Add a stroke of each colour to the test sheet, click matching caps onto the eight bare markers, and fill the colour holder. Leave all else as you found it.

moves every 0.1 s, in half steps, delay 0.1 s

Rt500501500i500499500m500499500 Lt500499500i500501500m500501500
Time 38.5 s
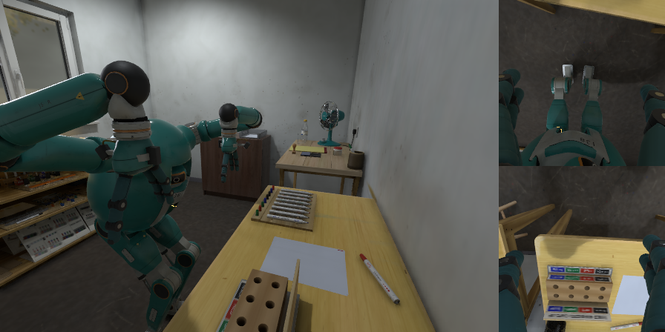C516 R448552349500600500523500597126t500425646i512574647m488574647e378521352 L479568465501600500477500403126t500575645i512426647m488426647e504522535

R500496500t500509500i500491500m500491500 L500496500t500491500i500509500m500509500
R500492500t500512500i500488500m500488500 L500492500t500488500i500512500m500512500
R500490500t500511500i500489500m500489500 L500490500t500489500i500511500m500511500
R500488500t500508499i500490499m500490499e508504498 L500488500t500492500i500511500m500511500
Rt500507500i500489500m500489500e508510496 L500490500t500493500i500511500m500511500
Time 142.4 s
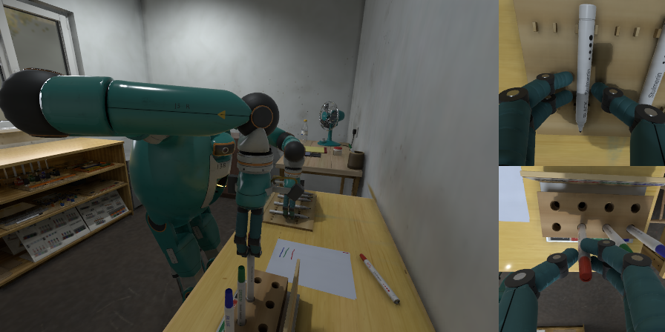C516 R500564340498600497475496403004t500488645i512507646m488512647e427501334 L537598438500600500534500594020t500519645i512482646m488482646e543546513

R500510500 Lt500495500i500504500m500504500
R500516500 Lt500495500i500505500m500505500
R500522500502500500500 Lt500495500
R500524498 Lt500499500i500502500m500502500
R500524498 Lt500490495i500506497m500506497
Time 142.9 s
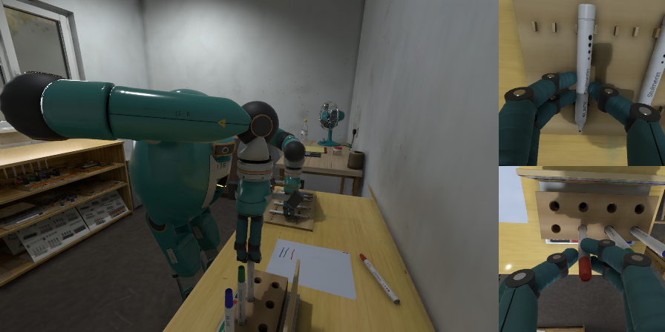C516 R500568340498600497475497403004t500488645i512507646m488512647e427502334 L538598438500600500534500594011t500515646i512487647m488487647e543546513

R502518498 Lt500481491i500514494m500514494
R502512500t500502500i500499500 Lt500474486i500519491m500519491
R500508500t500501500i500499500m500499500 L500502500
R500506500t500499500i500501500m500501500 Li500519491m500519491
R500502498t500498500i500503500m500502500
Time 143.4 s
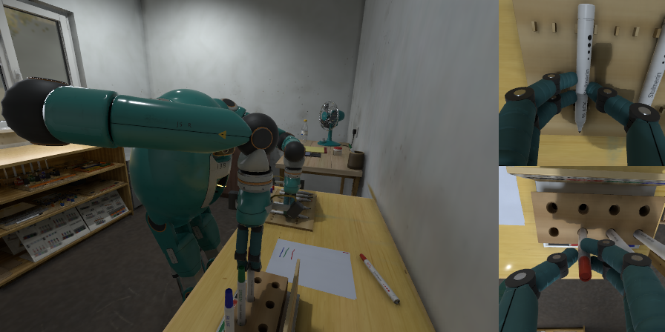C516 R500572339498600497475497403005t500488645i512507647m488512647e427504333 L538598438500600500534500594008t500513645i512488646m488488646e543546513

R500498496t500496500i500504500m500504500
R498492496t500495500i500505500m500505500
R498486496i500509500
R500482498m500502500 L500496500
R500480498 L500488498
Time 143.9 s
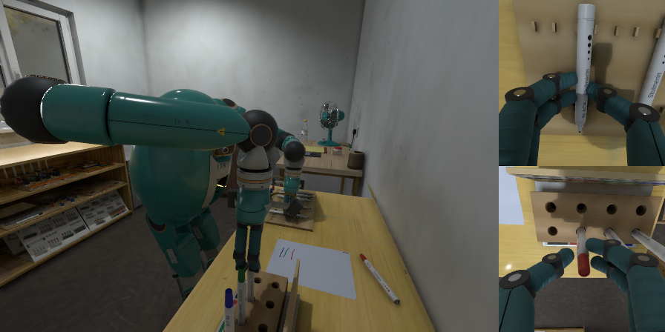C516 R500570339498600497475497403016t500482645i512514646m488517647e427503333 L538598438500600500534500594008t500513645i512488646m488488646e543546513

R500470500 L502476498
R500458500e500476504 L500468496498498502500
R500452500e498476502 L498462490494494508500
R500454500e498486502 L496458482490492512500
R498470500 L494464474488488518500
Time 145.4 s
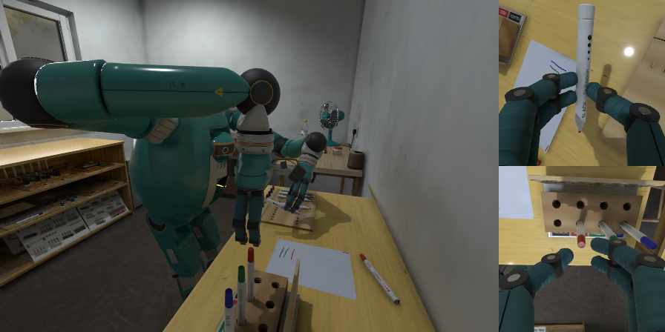C516 R500556339498600497475497403019t500482645i512518646m488518647e426498334 L531580414460582460493541591008t500513645i512488646m488488646e539552508

L486506450480482528500
L486510452480482528500
L486516454478482526500
L488524458480482524500
L490530462482484522500
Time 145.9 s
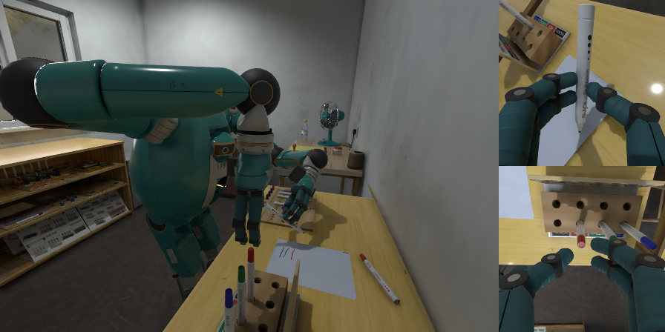C516 R500556339498600497475497403019t500482645i512518646m488518647e426498334 L527581400450561439467552579008t500513645i512488646m488488646e531562505

L492530472486488518500
L494528480490490512500
L496520490494494508500
L498514496
hold
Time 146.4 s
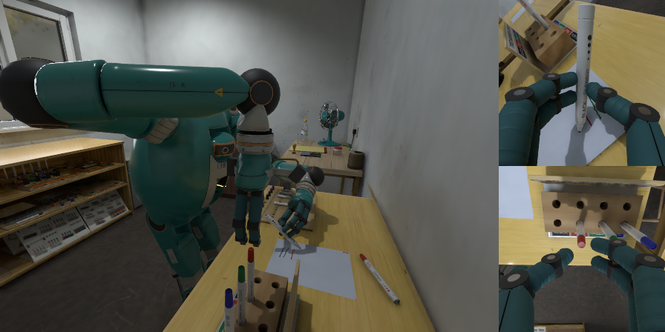C516 R500556339498600497475497403019t500482645i512518646m488518647e426498334 L525588393449545427451554568008t500513645i512488646m488488646e523570503

hold
hold
L500502500
L500504500
L500504500
L500506500
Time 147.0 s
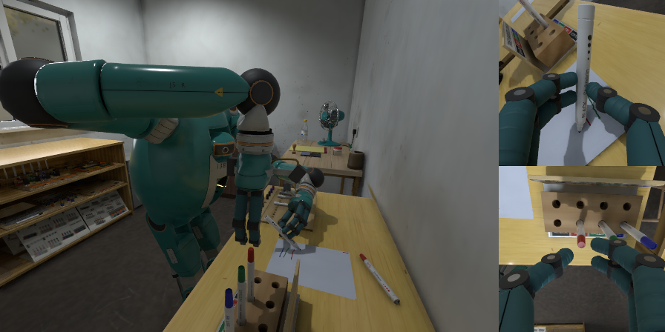C516 R500556339498600497475497403019t500482645i512518646m488518647e426498334 L525589393449546427451554568008t500513645i512488646m488488646e523570503

L500506500
L500506500
L500504500
L500506500
L500506500
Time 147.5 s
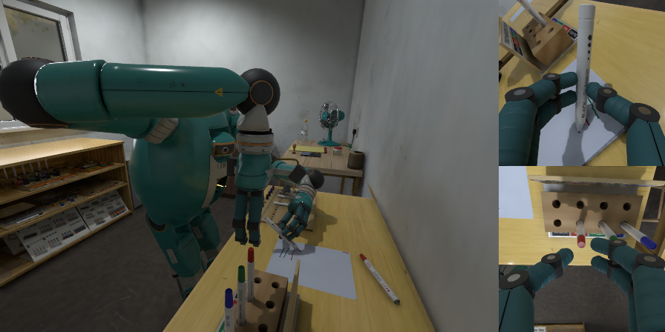C516 R500556339498600497475497403019t500482645i512518646m488518647e426498334 L525590392449545427451554568008t500513645i512488646m488488646e523570503

L500498500
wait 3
L500500500
hold
L500500498
L496500492
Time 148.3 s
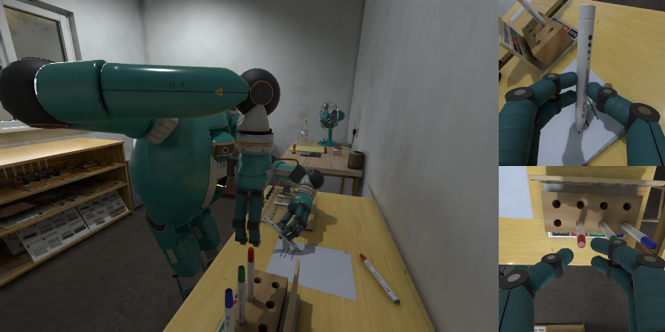C516 R500556339498600497475497403019t500482645i512518646m488518647e426498334 L525590393449546427451554568008t500513645i512488646m488488646e523570503

L494500484
L492500478
L492500476
L490500474
L492500474
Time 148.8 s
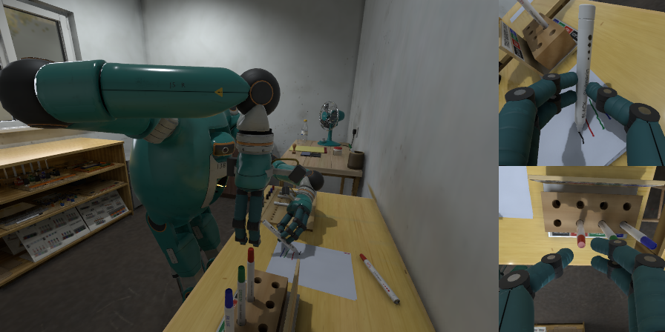C516 R500556339498600497475497403019t500482645i512518646m488518647e426498334 L524590389449546427451554569008t500513645i512488646m488488646e522569499

L492500474
L492500476
L492500480
L494498484
L498492492
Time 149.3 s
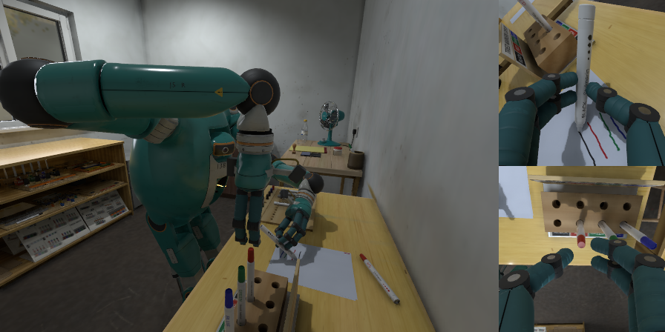C516 R500556339498600497475497403019t500482645i512518646m488518647e426498334 L521590382448546427451554569008t500513645i512488646m488488646e521567493

L500484498
L500478500
L500478500
hold
hold
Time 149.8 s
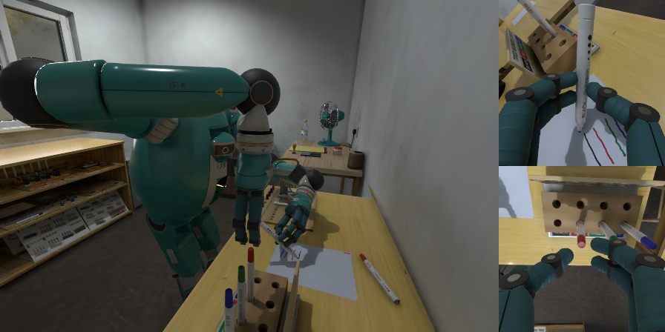C516 R500556339498600497475497403019t500482645i512518646m488518647e426498334 L521586381449546427451554569008t500513645i512488646m488488646e521566493

hold
Lt500477488i500520491
L500498500
L500492500
L502484504500500498500
L506476510500504496500
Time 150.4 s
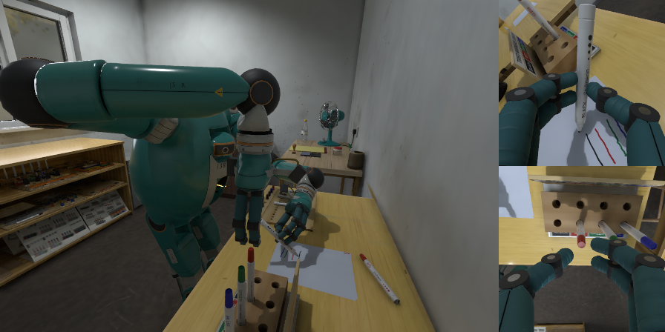C516 R500556339498600497475497403019t500482645i512518646m488518647e426498334 L521585381449546427451554569008t500513645i512488646m488488646e522566493

R500500504 L510472520500508492500
R498500516500496500500 L516470532500512484500
R496500534500492500500i500499500m500499500 L522472546502516478500
R494500560500486500500 L528474556502520474500
R492500582500480500500 L530480562502524472500
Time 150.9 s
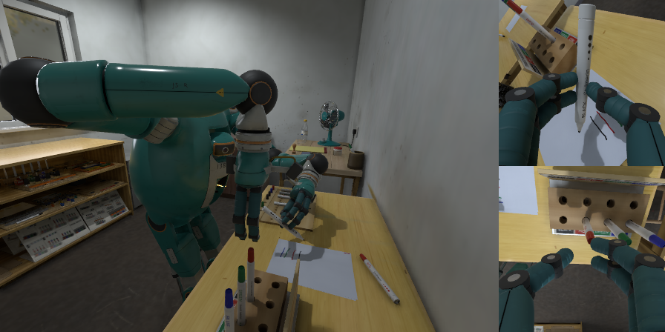C516 R499556344498600497479497402018t500482645i512517646m488517647e426498334 L525577389449553433466559573008t500513645i512488646m488488646e527563497

R490500598502478500500 L532484564502524470500
R492502606502476500500 L532484566502524470500
R498508608502474500500 L530488566502524470500
R506512608502474500500 L530492566502524470500
R514514608502474500500 L532496566502524470500
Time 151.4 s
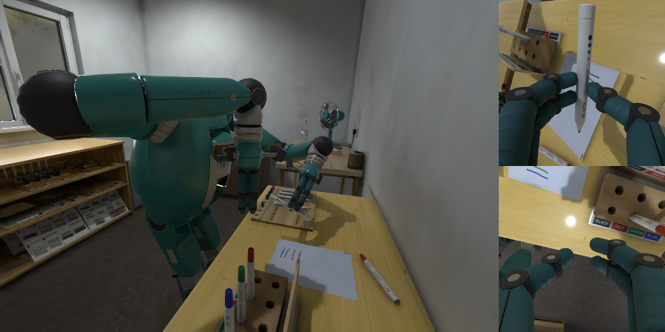C516 R498557371499600498501498400018t500482645i512517646m488517647e433502334 L534574407453568444500563577008t500513645i512488646m488488646e536557507

R520518608502474500500 L532498566504524470500
R522520608502474502500 L532498566504524470500
R522520608500474500500 L532498568502524470500
R522520608500474500500 L530500568502524470500
R522520608502474500500e606512552 L530500568502524470500
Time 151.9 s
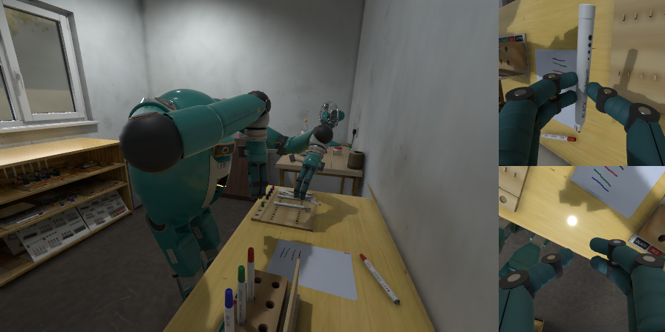C516 R503562400499600498525498403018t500482645i512517646m488517647e461515338 L543574425463581455534557575008t500513645i512488646m488488646e541552518

R522520608502474500500e600500560 L530498568504524470500
R522518606502474500500e596510570 L530498566504524470500
R520520608502474500500e592522578 L530500566502524470500
R520520608502476500500e584514584 L530500568502524470500
R520520608502474500500e576492586 L530498568502524470500
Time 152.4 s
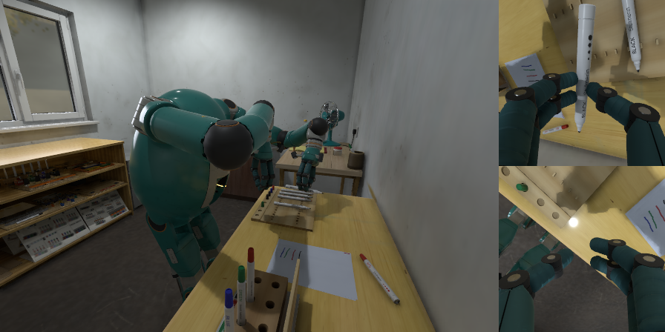C516 R509567429499600498548499412018t500482645i512517646m488517647e489520356 L551574444479590463564541565008t500513645i512488646m488488646e544547532

R522524606502474498500e566492588 L530498568504524470500
R520532602502474500500 L530502568504522472500
R520536600502474500500 L530498566502522470500
R520544600502474500500 L528500566502524470500
R518548596502476498500 L526500564502524472500
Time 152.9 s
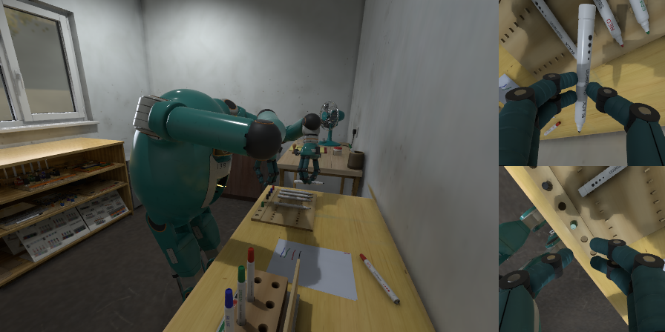C516 R515575457499600499567500426018t500482645i512517646m488517647e506521381 L560574462498594467585519549008t500513645i512488646m488488646e543543548

R516546584502478498500 L524500558502520476500
R514540570502480498500 L520500546502514480500
R510528550502486500500 L514500530502510486500
R506516530502492500500 L510500518500508490500
R504508514
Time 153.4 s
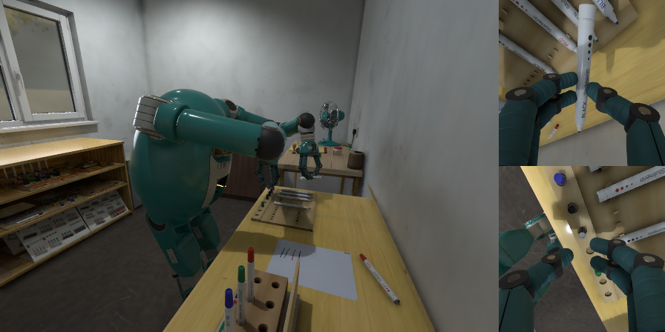C516 R519586475499600499579500439018t500482645i512517646m488517647e511527401 L566574474511594468593501536008t500513645i512488646m488488646e539540562

hold
hold
hold
R500506500
R500514500
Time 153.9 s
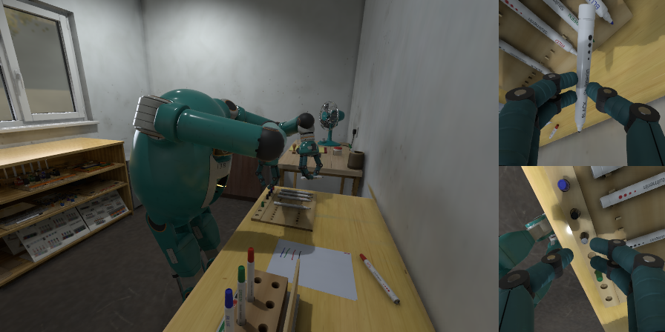C516 R519586476500600500579500439018t500482645i512517646m488517647e511528402 L566574475512594468594500535008t500513645i512488646m488488646e538539563

R500522500
R500528498
R500532498
R502534500
R500530500
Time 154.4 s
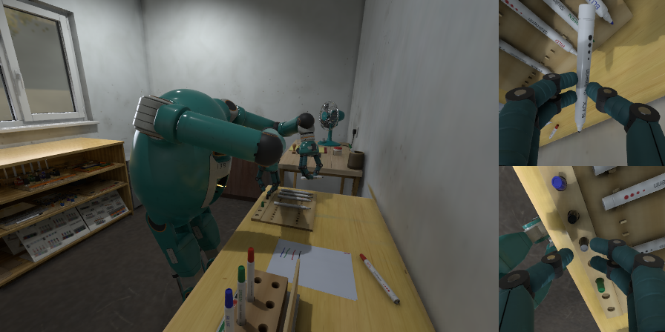C516 R519593476500600500579500439018t500482645i512517646m488517647e510531402 L566574474512594468594500535008t500513645i512488646m488488646e538539563

R500522500
R500514500
R500510500
hold
hold
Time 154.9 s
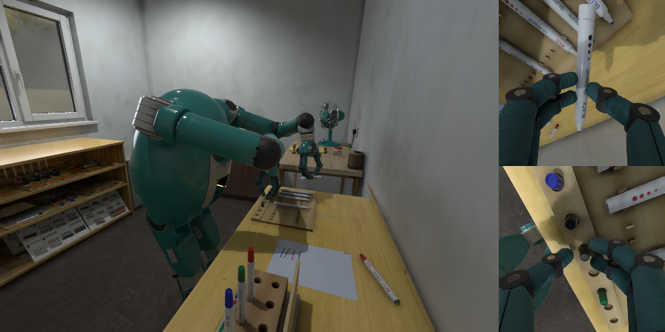C516 R519598476500600500579500439018t500482645i512517646m488517647e509534402 L566574474512594468594500535008t500513645i512488646m488488646e538539563

Rt500503500i500496500m500496500
Rt500504500m500495500
Ri500495500m500495500
Rt500504500i500495500m500495500
Rt500504500i500495500m500495500
Rt500504500i500495500m500495500
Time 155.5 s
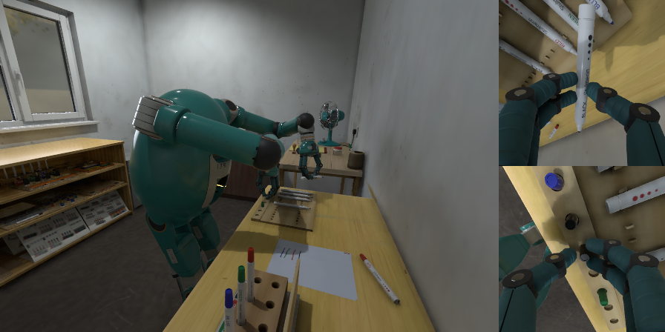C516 R519598476500600500579500439009t500486645i512512646m488512647e509534402 L566574474512594468594500535008t500513645i512488646m488488646e538539563

Rt500504500i500495500m500494500
Rt500502500i500495500
Rt500502499i500499499m500498499
Rm500498498
Rt500505498i500498499m500496498 Lt500478489i500520490m500520491
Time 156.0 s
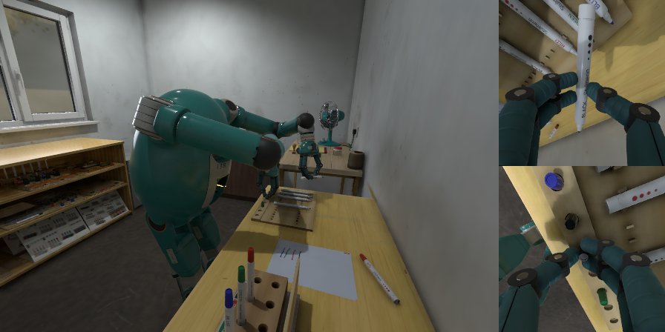C516 R519598476500600500579500439001t500489646i512507647m488507648e509534402 L566574474512594468594500535008t500513645i512488646m488488646e538539563

hold
hold
R500494500
R500486500
R500472496 L494500492496500500500
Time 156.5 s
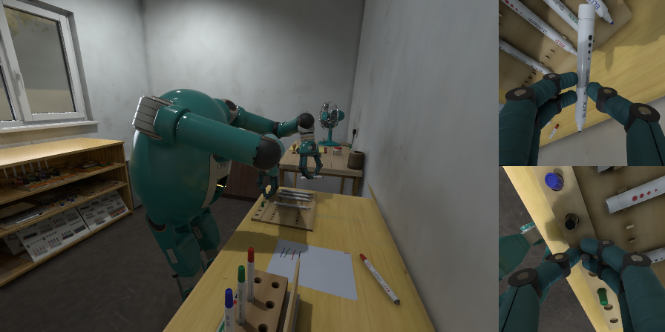C516 R519598476500600500579500439000t500490645i512507647m488507647e509534402 L566574474512594468594500535008t500513645i512489646m488489646e538539563

R498456490502502500500e504472486 L488500480492502498500
R494442472504510502500e502466464 L482502462486506496500
R490434452506516504500 L474504446480508496500
R486432432508522504500 L464508430474510496500
R484430418508526504500 L458504418468512494500
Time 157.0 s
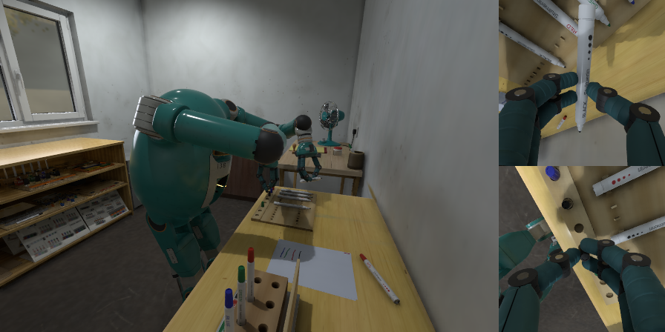C516 R518585470499600503575503434000t500490645i512507647m488507647e510528395 L562574467512590458595502532008t500513645i512489646m488489646e537543562

R484436410510528506500 L454506410466512494500
R486440410510528508500 L454508406464514492500
R494450404510528506500 L454510406464514492500
R502458398508528506500 L454510406464514492500
R508466394510528506500 L452514406464514494500
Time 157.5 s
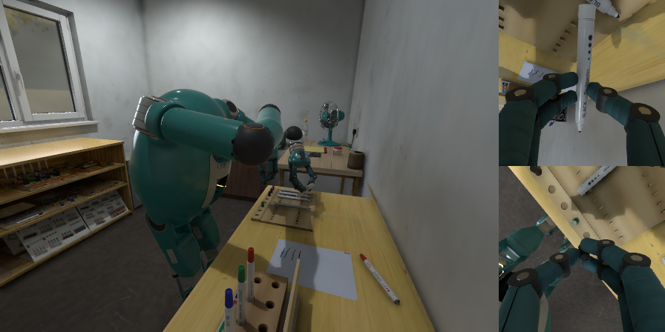C516 R514568447497599513556513418000t500490645i512506647m488507647e498522368 L550576442511572431598504519008t500513645i512489646m488489646e533557554

R510470394510528506500 L452514406464512494500
R510472392510528506500 L456516410466512494500
R512472392508528506500 L458518416466512492500
R514472394508526506500 L464522428472510494500
R520474400510526506500 L470524444478508496500e470534468
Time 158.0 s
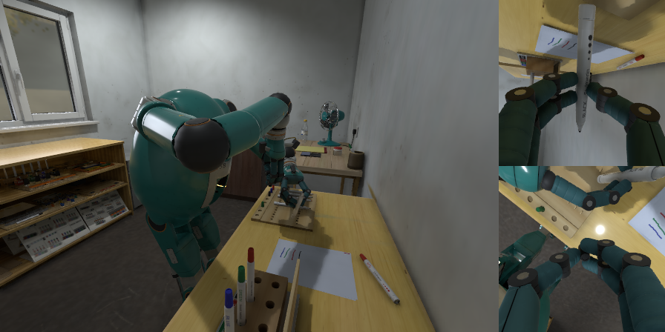C516 R517560419497597523532523408000t500490645i512506647m488507647e476518346 L538579417504546411600502506008t500513645i512489646m488489646e525571542

R536484414510528506500 L480522462484506496500
R552496432510528506500 L488522478490502498500
R564508458508524504500 L496516490
R562516478506520504500 L500512498
R544518494502512502500 L500506500
